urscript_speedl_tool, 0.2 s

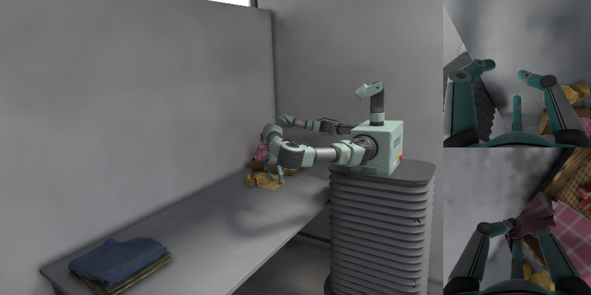R 248 525 2220, -57 68 46, 53 73 -43, 0, tips 0 -9 146, 3 5 147, -7 5 143. L 221 542 1505, 4 99 10, -97 1 25, 63, tips 0 10 147, 43 -25 147, -50 -29 147. Base. Camera 1492, -2 24 97, 100 8 0

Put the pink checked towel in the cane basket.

speedl(in_tool([0.000, 0.003, -0.005, 0.00, 0.00, 0.00]), a=5) # right
rq_move(176) # right
set_thumb([0.000, 0.000, 0.000]) # right
set_index([0.000, 0.000, 0.000]) # right
set_middle([0.000, 0.000, 0.000]) # right
speedl(in_tool([0.000, 0.000, 0.000, 0.00, 0.00, 0.00]), a=5) # left
rq_move(143) # left
set_thumb([0.000, 0.000, 0.000]) # left
set_index([0.000, 0.000, 0.000]) # left
set_middle([0.000, 0.000, 0.000]) # left
set_base([0.000, 0.000, 0.00])
